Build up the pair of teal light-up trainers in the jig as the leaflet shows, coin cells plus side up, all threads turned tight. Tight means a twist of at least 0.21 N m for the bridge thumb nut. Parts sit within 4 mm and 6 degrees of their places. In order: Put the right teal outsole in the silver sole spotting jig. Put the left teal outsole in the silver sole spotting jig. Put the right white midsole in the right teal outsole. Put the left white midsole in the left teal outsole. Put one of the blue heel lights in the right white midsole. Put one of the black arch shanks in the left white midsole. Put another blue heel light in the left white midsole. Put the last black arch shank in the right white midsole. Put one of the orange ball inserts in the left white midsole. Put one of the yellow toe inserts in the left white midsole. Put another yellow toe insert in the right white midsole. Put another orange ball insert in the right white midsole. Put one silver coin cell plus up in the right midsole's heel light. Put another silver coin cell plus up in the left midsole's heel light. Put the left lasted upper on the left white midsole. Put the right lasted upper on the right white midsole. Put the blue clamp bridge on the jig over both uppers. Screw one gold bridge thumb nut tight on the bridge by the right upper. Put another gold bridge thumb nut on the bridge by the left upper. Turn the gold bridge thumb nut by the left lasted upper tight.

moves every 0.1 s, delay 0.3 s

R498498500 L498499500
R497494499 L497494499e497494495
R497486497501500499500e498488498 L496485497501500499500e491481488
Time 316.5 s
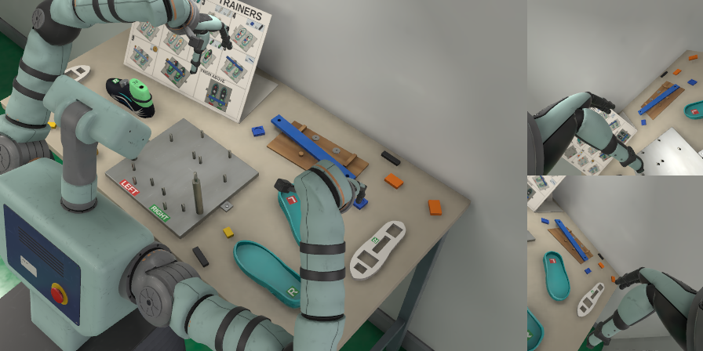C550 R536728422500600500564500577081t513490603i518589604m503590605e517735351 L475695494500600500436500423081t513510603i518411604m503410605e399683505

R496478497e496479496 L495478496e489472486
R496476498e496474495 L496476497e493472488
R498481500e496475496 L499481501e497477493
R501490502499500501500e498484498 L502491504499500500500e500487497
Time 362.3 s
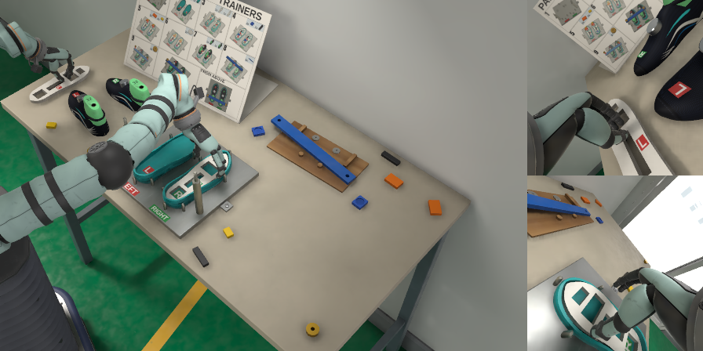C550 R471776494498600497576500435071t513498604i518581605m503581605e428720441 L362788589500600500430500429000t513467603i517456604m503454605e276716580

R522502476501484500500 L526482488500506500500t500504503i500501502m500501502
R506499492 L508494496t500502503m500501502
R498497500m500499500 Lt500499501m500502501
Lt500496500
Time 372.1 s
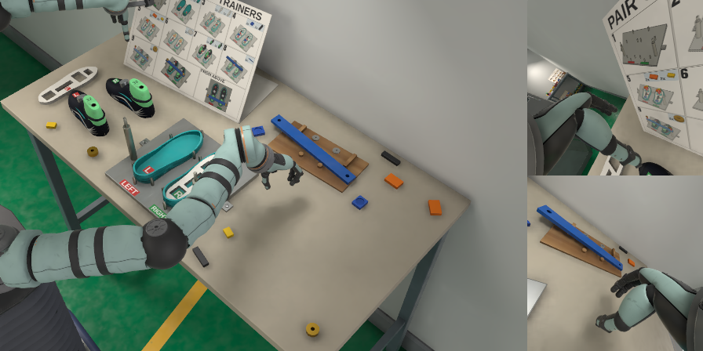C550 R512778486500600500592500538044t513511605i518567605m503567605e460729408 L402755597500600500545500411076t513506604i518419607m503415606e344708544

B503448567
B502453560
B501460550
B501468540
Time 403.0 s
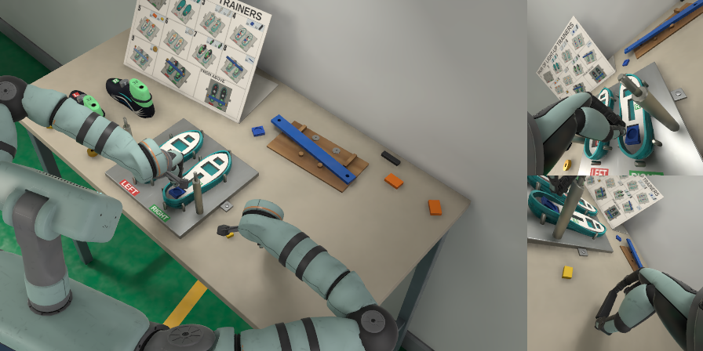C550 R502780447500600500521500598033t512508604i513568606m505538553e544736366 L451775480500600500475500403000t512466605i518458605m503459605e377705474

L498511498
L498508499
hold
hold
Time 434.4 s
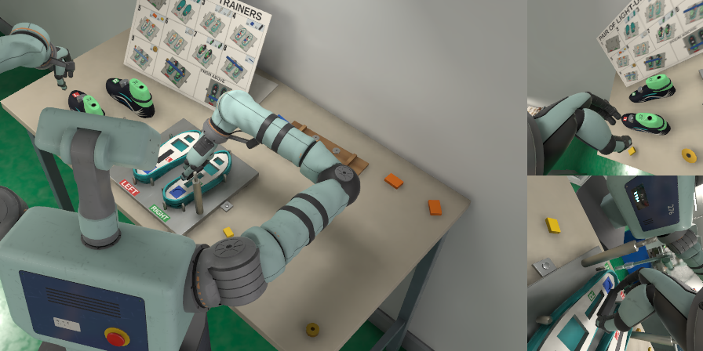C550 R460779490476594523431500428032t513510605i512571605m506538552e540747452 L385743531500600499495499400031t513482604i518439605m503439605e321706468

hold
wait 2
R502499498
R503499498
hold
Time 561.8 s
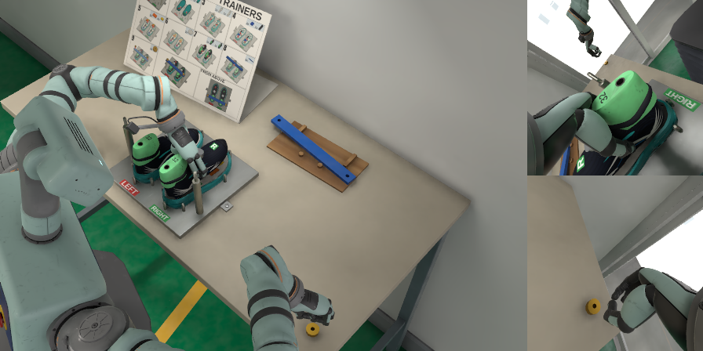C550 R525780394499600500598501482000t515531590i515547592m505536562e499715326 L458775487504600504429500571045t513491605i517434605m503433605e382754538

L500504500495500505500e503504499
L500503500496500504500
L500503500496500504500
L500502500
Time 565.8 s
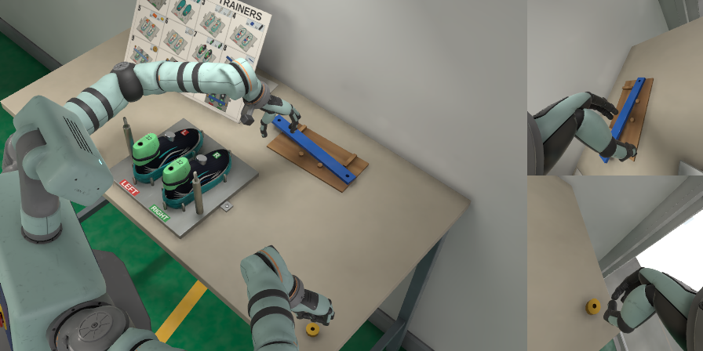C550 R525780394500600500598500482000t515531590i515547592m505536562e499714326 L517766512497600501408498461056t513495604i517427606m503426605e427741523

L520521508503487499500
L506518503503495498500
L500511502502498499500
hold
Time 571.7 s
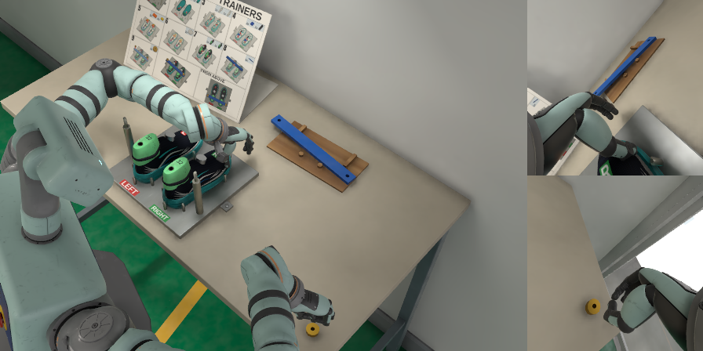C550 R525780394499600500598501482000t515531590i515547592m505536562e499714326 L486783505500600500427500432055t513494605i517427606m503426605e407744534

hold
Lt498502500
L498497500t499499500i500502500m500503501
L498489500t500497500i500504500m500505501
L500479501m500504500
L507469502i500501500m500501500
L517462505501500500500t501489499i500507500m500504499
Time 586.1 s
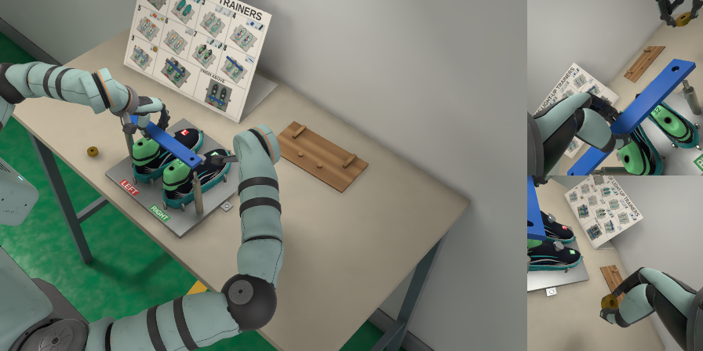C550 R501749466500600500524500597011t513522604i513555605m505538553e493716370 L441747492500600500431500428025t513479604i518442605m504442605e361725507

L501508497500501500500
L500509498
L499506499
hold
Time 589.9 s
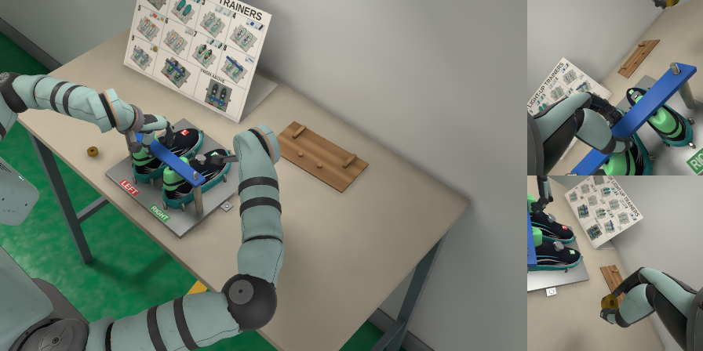C550 R500749466500600500524500597011t513522604i513555605m505538553e493716370 L442757491500600500430500428039t513487605i518435606m504435605e361730508

L499490499
hold
hold
hold
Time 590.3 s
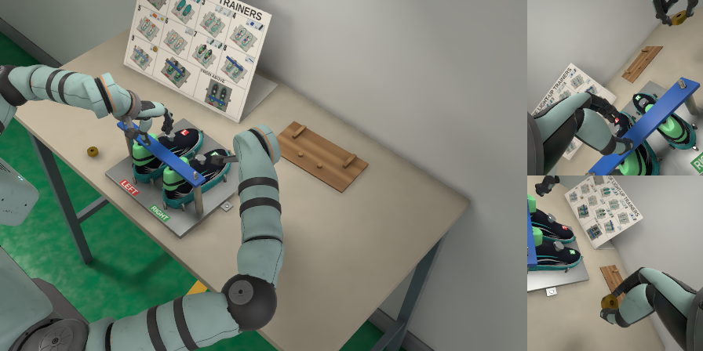C550 R500749466500600500524500597011t513522604i513555605m505538553e493716370 L442748491500600500430500428040t513487605i518435606m504435605e362726507

Li500499500m500501500
Lt500505501i499493501m500508497
Lt499514501i497484501m500522483
Lt500520499i496480499m501527466
Lt500518498i496484497m501518466
Lm501508477
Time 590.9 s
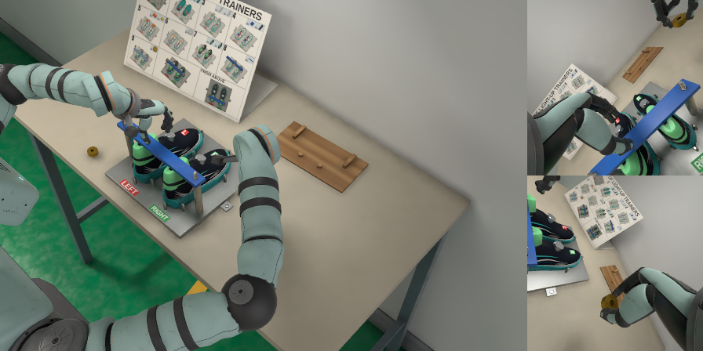C550 R500749466500600500524500597011t513522604i513555605m505538553e493716370 L442747491500600500430500428042t513490605i517431606m504439604e362726507

Lm501502488
Lt500502499
Li500497499m500500496
hold
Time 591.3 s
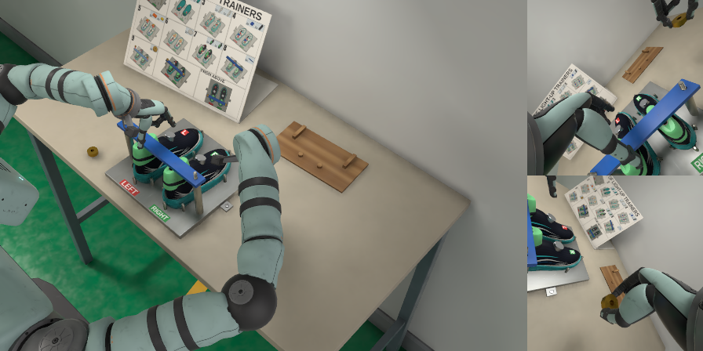C550 R500749466500600500524500597011t513522604i513555605m505538553e493716370 L442747491500600500430500428058t513509604i513414605m505463567e362726507

hold
hold
L496490501t500497501i500501500
L490483504t500488501i500507501
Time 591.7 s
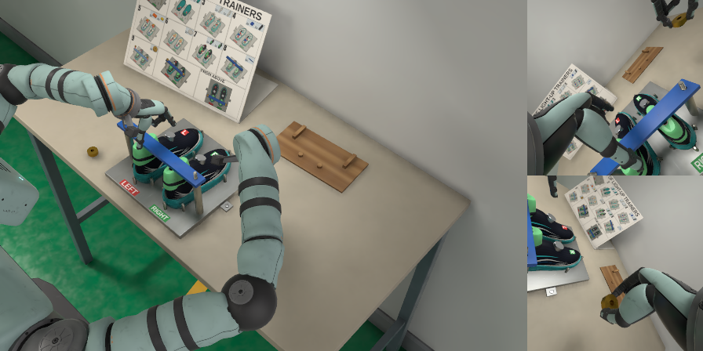C550 R500749466500600500524500597011t513522604i513555605m505538553e493716370 L442747491500600500430500428060t513510603i513412604m505463562e362726507

L477489511500499500500t500483501i500512501
L463499519500498500500t500485501i500511500
L454507524500497500500t500487500e454512510
L451510527500497500500t500494500i500508499
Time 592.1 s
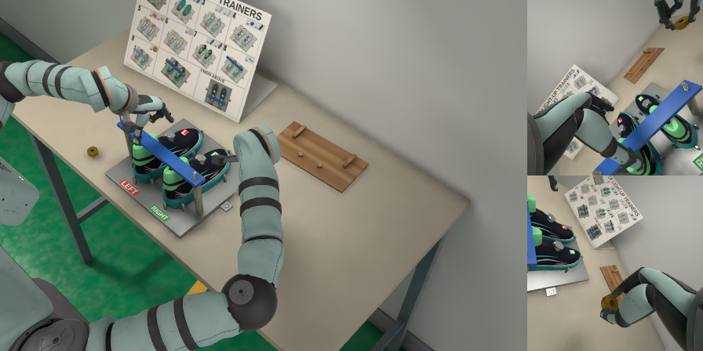C550 R501749466500600500524500597011t513522604i513555605m505538553e493716370 L439744493500600500430500428051t513504604i513417606m505463562e357723508

L450512527500498500500t500495500i500505500
L451513526500498501500t500497500i500505500
L453517525500497501500t499500500i500501500
L455523523t500494500i500508500m500500499
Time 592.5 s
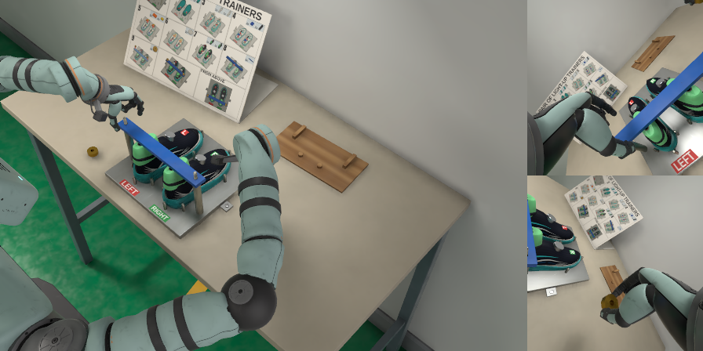C550 R500749466500600500524500597011t513522604i513555605m505538553e493716370 L420747504501600500433501426031t513490604i513429605m505463562e333727511

L461533520500498501500t500499500i500502500m501500500
L470540516t500494499i500507499
Re499501503 L481543510500499500500t500501500i500499500m500500501e478512492
L489542504500499500500t500502500
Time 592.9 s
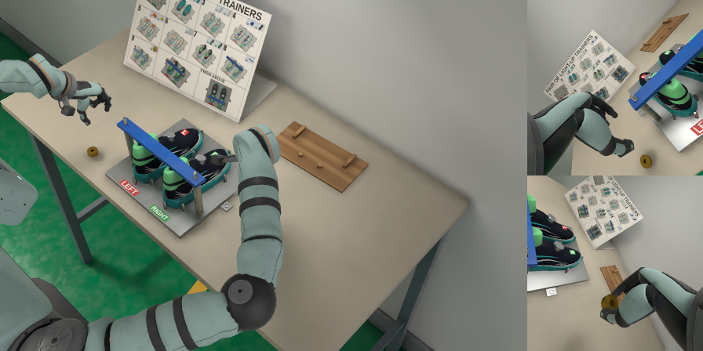C550 R500749466500600500524500597011t513522604i513555605m505538553e493716370 L400757515501600500435501424025t513487605i513434605m505463562e309729506

L495532501
L499520499
L500508499
hold
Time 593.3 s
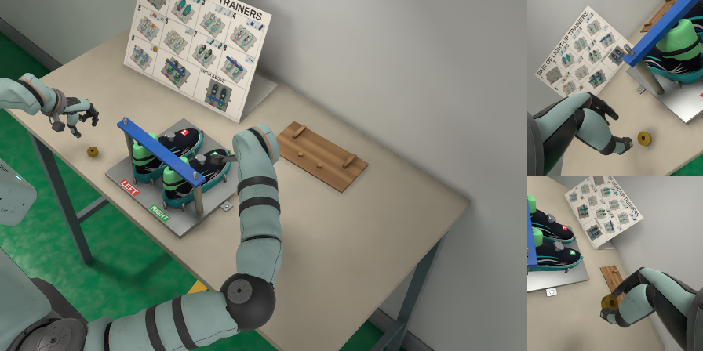C550 R500749466500600500524500597011t513522604i513555605m505538553e493716370 L392776519500600500437500423025t513486604i513435605m505463563e302734503

L499498499
hold
hold
hold
L500498499
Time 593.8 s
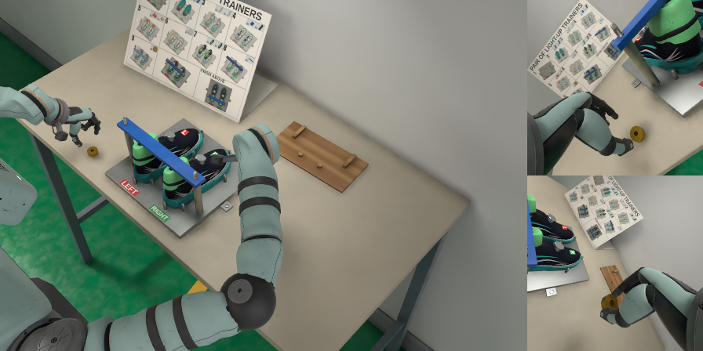C550 R500749466500600500524500597011t513522604i513555605m505538553e493716370 L392780519500600500437500423026t513487604i513434605m505463563e302735503

L501498498
hold
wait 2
L500507499
L500515498
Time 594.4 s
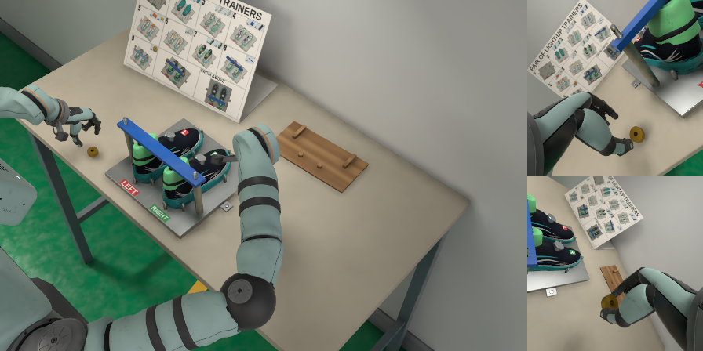C550 R500749466500600500524500597011t513522604i513555605m505538553e493716370 L393780519500600500437500423026t513487604i513434605m505463563e302735503

L499520498
L499521498
L499518498
L500512499
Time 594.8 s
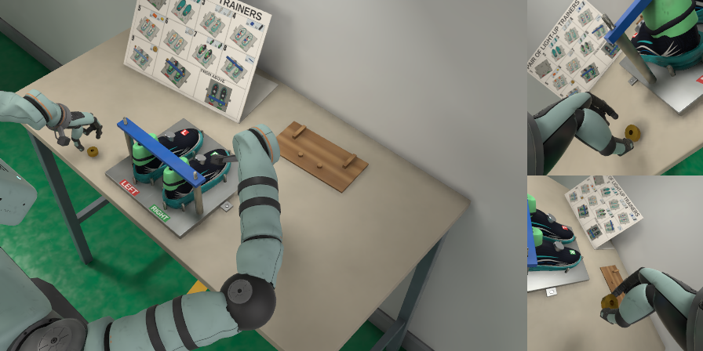C550 R500749466500600500524500597011t513522604i513555605m505538553e493716370 L393786519500600500437500423026t513487604i513434605m505463563e302739503

L500505499
hold
L499499499
hold
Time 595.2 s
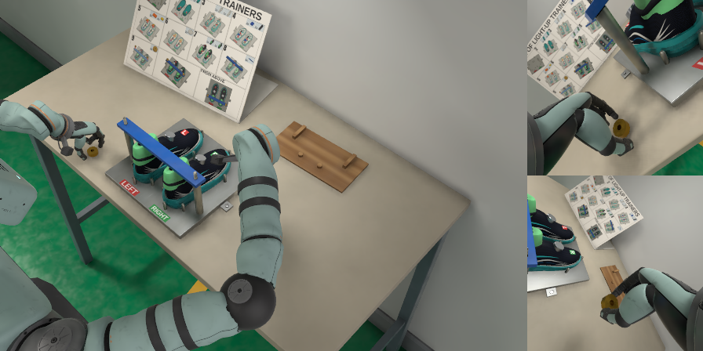C550 R500749466500600500524500597011t513522604i513555605m505538553e493716370 L393792519500600500437500423026t513487604i513434605m505463563e303742503

Lt500497500i500503500
Lt500495500i500505500
Lt500495500
Lt500495500i500505500
Lt500496500i500505500
Lt500496500i500505500
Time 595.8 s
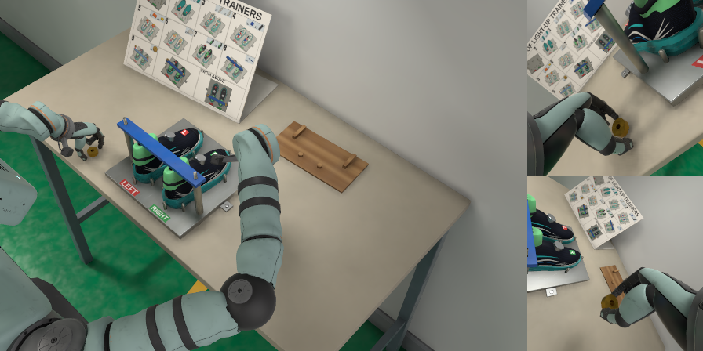C550 R500749466500600500524500597011t513522604i513555605m505538553e493716370 L393792519500600500437500423022t513484604i513438605m505463563e302742503

Lt500496500i500505500
Lt500501500i500501500
Lt500496499i500505499m500500499
Lt501490498i501510497m500500497
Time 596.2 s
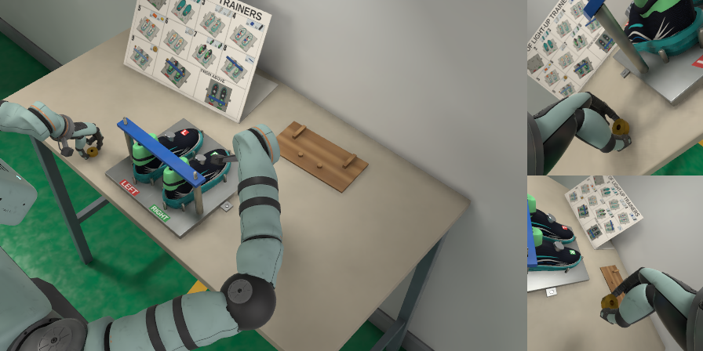C550 R500749466500600500524500597011t513522604i513555605m505538553e493716370 L393792519500600500437500423015t513480605i513442606m505463563e302742503

L500497499t501486497i501514496
L500489499m500500497
L500479499t501486496i502513496m500500497
L501467498
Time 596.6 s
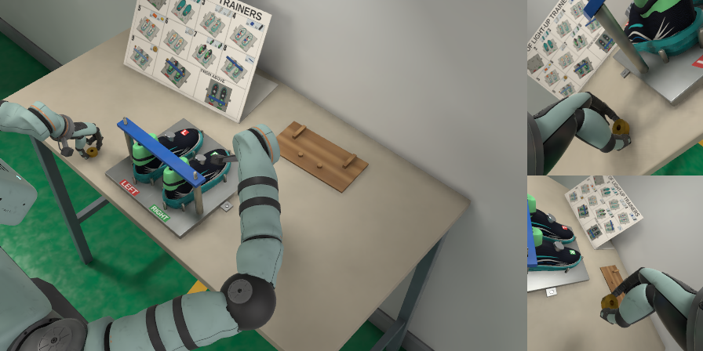C550 R500749466500600500524500597011t513522604i513555605m505538553e493716370 L393792519500600500437500423013t513479604i513444605m505463561e302742503

L503457498m500500497
L508451497500501500500
Rt502522492i503480493 L513449496
L521450493500502500500m500500498
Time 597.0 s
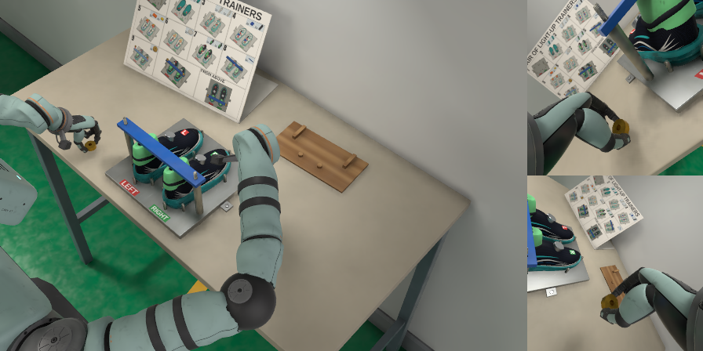C550 R500749466500600500524500597011t513522604i513555605m505538553e493716370 L393782519500600500437500423012t513478604i513444605m505463558e303736504

L527453492500502500500
L533458491500503500500
L537463490500503500500m500499498
L537473489500503500500
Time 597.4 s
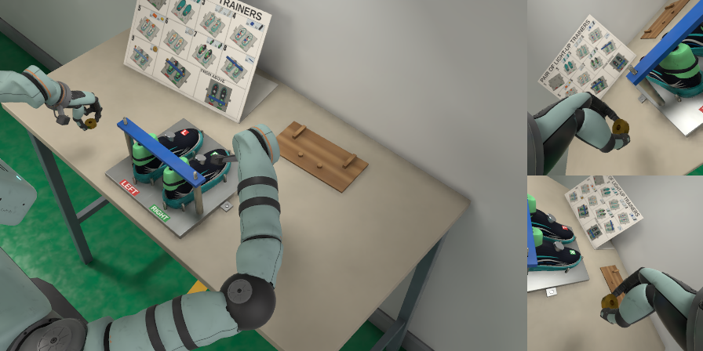C550 R500749466500600500524500597011t513523604i512556605m505538553e493716370 L401760517500600500435500424012t512478604i513444605m505463555e314731508

L532483490500503500500
L519498494
L507508497
L500507499
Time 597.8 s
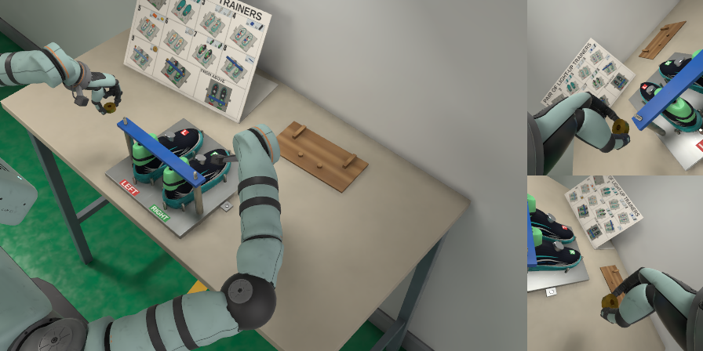C550 R500749466500600500524500597011t513523604i512556605m505538553e493716370 L417747513499600499431499427013t512478604i513444605m505462553e334728511

hold
L499499499501500499500
hold
hold
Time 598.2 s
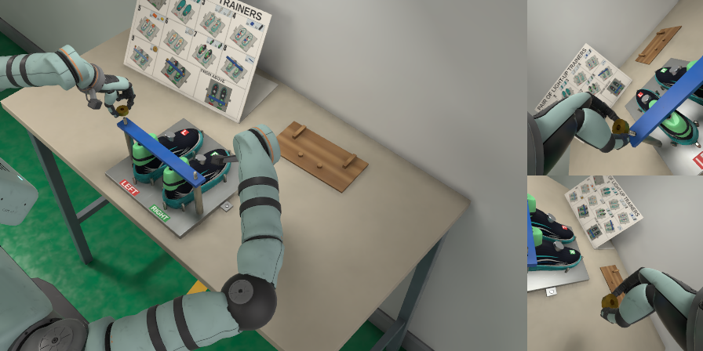C550 R500749466500600500524500597011t513523604i512556605m505538553e493716370 L420749512499600500431499428013t512478604i513444605m505462553e335730511

L499499499
L499501500
L500503500
L500503500
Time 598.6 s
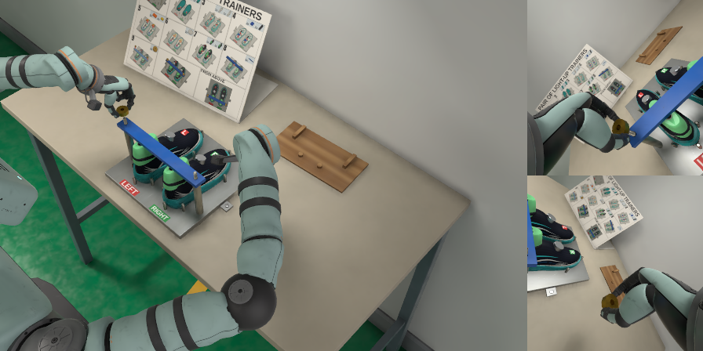C550 R500749466500600500524500597011t513523604i512556605m505538553e493716370 L420749512500600500431500428013t512478604i513444605m505462553e335730511

L500503500
L499504499
L499504499
L499503499
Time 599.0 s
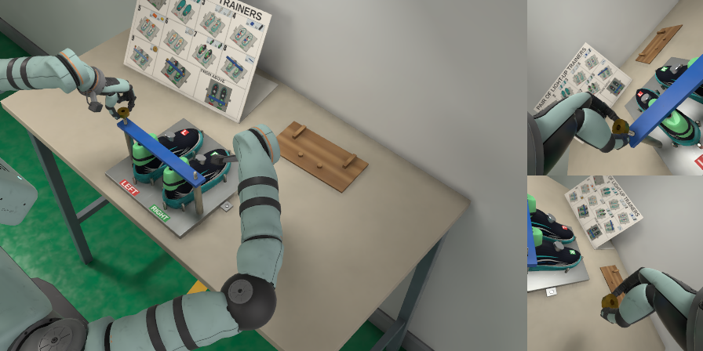C550 R500749466500600500524500597011t513523604i512556605m505538553e493716370 L420751513500600500431500428013t512478604i513444605m505462553e335732512

L499503499
L500504499t503486497
L500504499
L499504499
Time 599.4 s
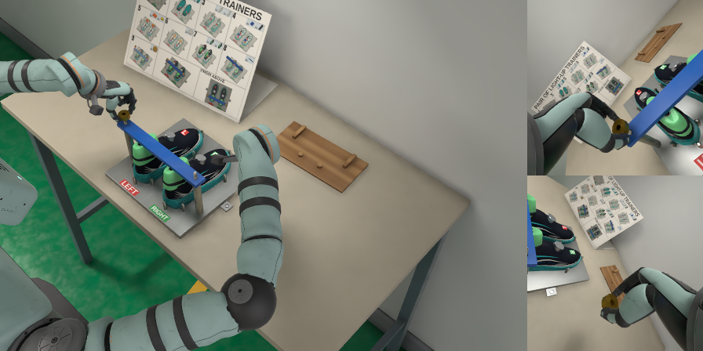C550 R500749466500600500524500597011t513523604i512556605m505538553e493716370 L420754513500600500431500428013t512478604i513444605m505462553e334733512

L499503499e503508501
hold
L500499499
hold
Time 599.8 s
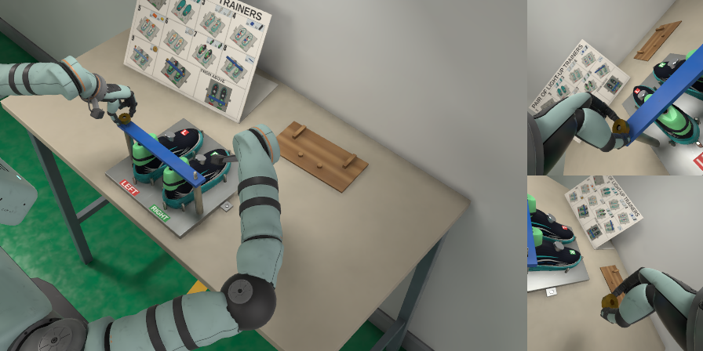C550 R500749466500600500524500597011t513523604i512556605m505538553e493716370 L420756513500600500431500428013t513479605i513445605m505462553e334735512

Rt501520493i504478492
R497498499t501518494i504480493 Lt501491498i500508498
R489497500t501516495i503482494 Lt500498500i500502500
R478494502t501515495i502483494 Lt500501500i500499500
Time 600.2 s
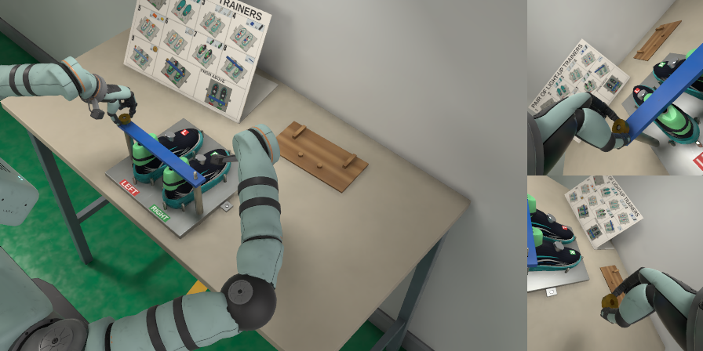C550 R500749466500600500524500597011t513523604i512556605m505538553e493716370 L420756513500600500431500428013t513479605i513445605m505462553e334735512

R465491503i501484495 Lt501501500i501499500
R456489504t501514496 L499499499t501502500i501498500
R449488505i502485496 Lt500502500i500497500
R448490505 Lt500507500i500492500m500501502
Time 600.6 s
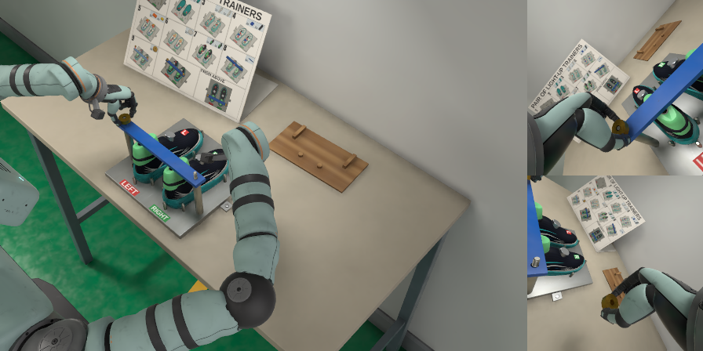C550 R491747467500600500524500597011t512523604i513556605m505538553e492714371 L420756513500600500431500428016t513481605i513443605m505462553e334735512

R454498504t501514496i502486496 Lt500511500i500488500m500501505
R464505503 Lt500514500i500485500m500502506
R479511501 Lm500501506
R492512499 Lm500500505
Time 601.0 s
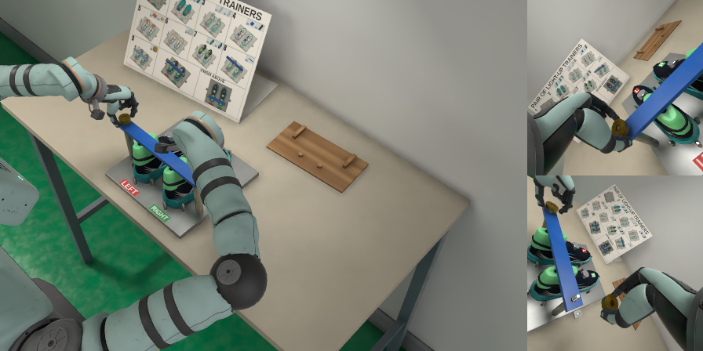C550 R470745470501600500524500597012t512523604i512556606m505538553e489708377 L420756513500600500431500428025t513486605i513436605m505463555e334735512

R499506498
R500501498t501513497
hold
hold
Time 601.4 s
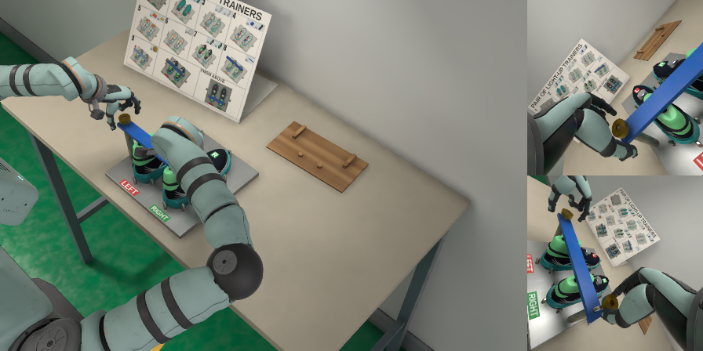C550 R464749470500600500524500597012t512523604i512556606m505538553e488709379 L420757513500600500431500428040t513496605i513425605m505464561e334735512

hold
hold
hold
R501499498
hold
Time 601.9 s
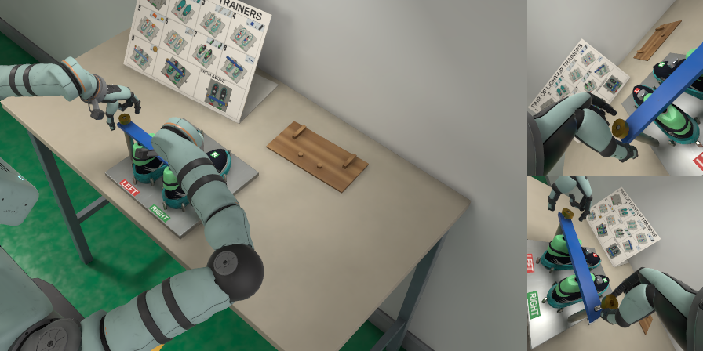C550 R464749470500600500524500597012t512522604i512556606m505538553e489709379 L420756513500600500431500428040t513497605i513425605m505463562e334735512

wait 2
R499499499
R499502499
R499504499
R499504499
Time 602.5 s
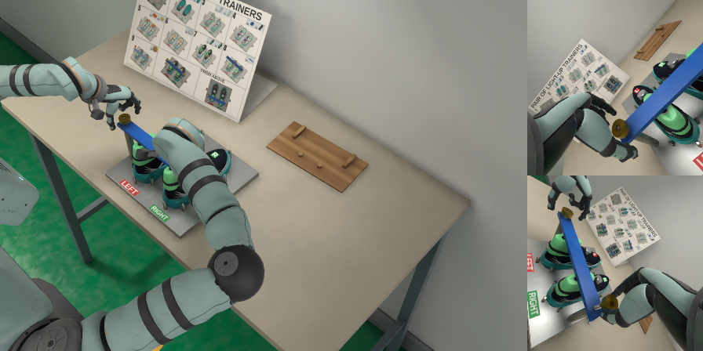C550 R464750470500600500524500597012t512522604i512556606m505538553e489709379 L420756513500600500431500428040t513497605i513425605m505463562e334735512

R499504499
R499504499
R499504499
R500504498
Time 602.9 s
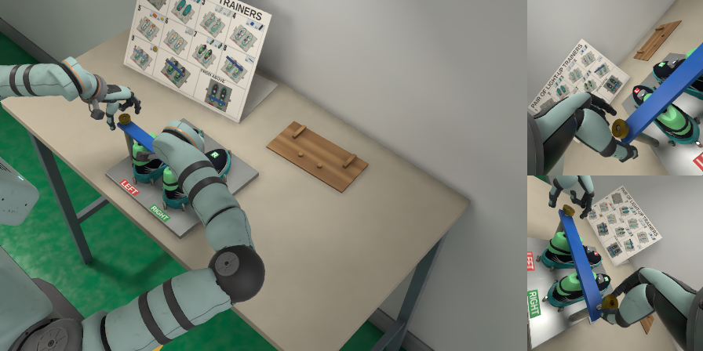C550 R464752470500600500524500597012t512522604i512556606m505538553e489710379 L420756513500600500431500428040t513497605i513425605m505463562e334735512

R500504498
R500504499
R500504499
R500502498
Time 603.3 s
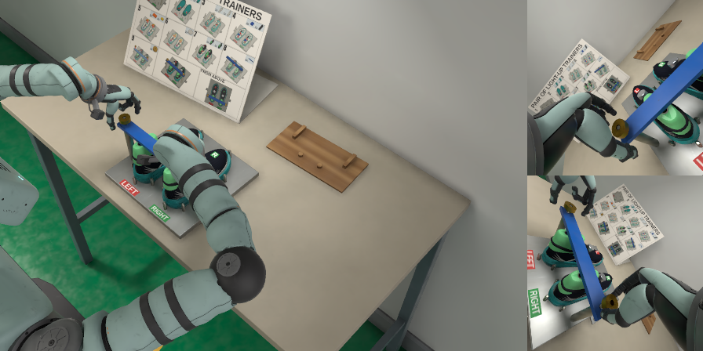C550 R464755470500600500524500597012t512523604i512556606m505538553e489712379 L420756513500600500431500428040t513497605i513425605m505463562e334735512

hold
R500499498
hold
Rt501511497i502488497
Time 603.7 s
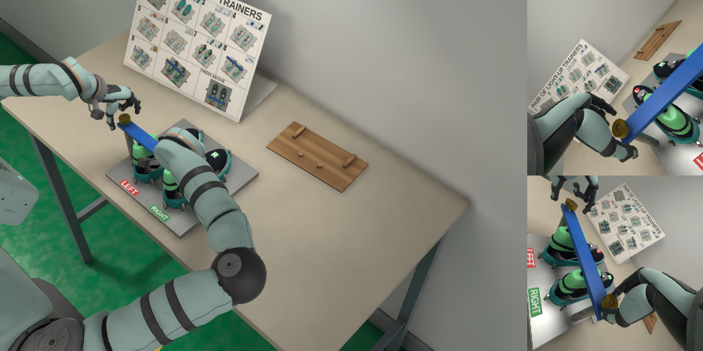C550 R464756470500600500524500597012t513523604i512556606m505538553e490712379 L420756513500600500431500428040t513497605i513425605m505463562e334735512

Rt501505499i501495499 L500498499500496500500
Rt500499500i500501500 L500498498500491500500
R500498498i500501500 L497498494500492500500
Rt500498500i500501500 L493498489
R500498499500496500500t500497500i500502500 L491497487
R499498499500491500500t500495500i500504500 L491497486
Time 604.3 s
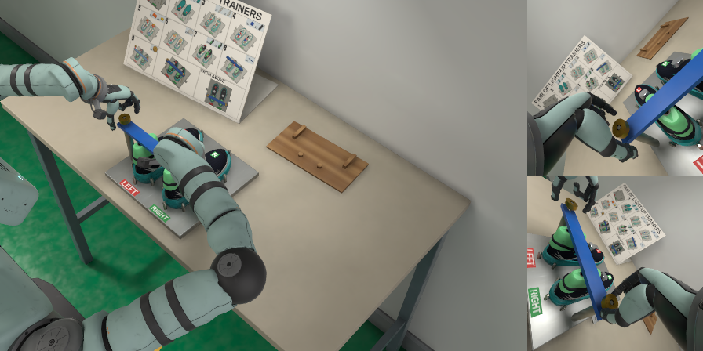C550 R464756470500600500524500597014t513522604i512558606m505538553e490712379 L420756512500600500437500422040t513497605i513425605m505463562e335733512

R499498494500492500500t500490500i500510499m500499504 L497498486
R498498487t500486500i500513499m500500505 L504498486i500503501
R497497484t500486500i500514499m500500505 L504498485i500507501
R498497483i500509500m500500505e502496489 L499498486i500508501
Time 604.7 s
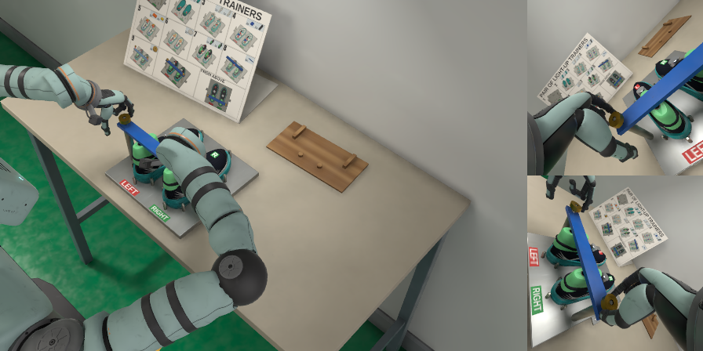C550 R464756470500600500516500599019t513518604i512561606m505538553e491714378 L417756507500600501438501421043t513497605i513420605m505463562e333731512

R502498486i500504500m500500504 L494498489
R508498490m500500504 L490498492i499505500
R509498490500500500500i500493501m500500502 L488499497i499503500
R506498488i500491501 L488498501i499501500
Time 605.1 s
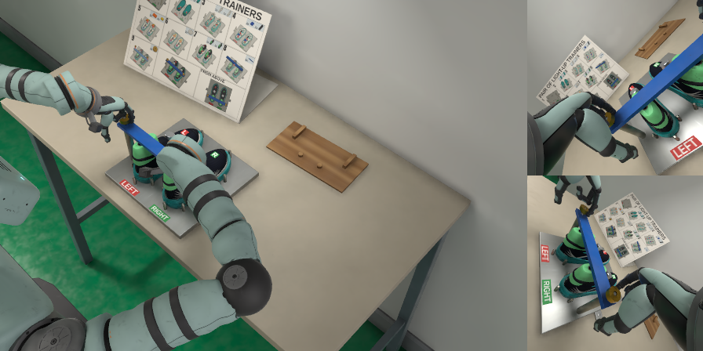C550 R464756464500600500514500599043t513504604i513581604m505537559e492712372 L418756502500600500438501421041t513497605i513424605m505463562e335729511

R500499488i501490502 L488498506i499499500
R494499489i501490501 L489498510i499497500
R489499493i501494501 L494499512i499495500
R487499497 L499499513
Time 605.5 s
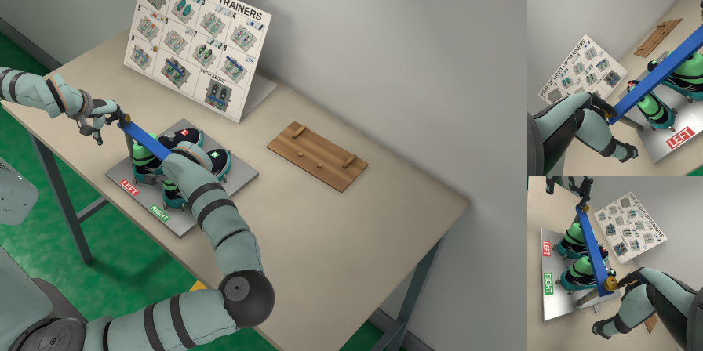C550 R467756460500600500515500599043t513502604i512579605m505537562e493713368 L413756502500600500438500422038t513497605i513429606m505463562e329729511

R487499501i500502500 L505500511i499492499
R488500504i500504500 L510500507i499490499
R491500507 L514500501i500489499
R495499509i500504499 L516499496i502490499
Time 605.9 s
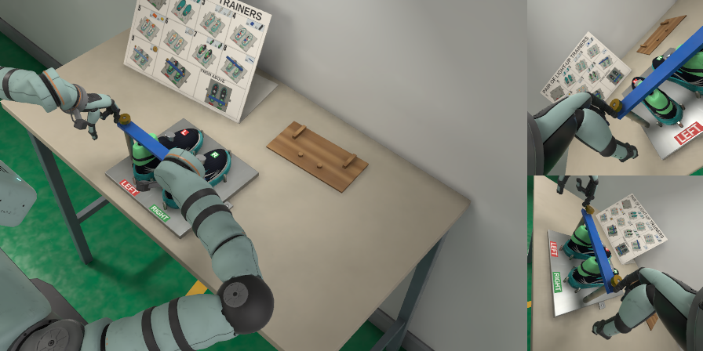C550 R462756457500600500514500599039t513503604i513571606m505537562e492712368 L411756507500600500438500422037t513497605i512431606m505463562e327730511

R501499508 L515498490
R506498506 L511498485e516503501
R510498505i498504500 L505498484500500500500i503503501e511502501
R514498503i498505500 L500498487i502505501e506499500
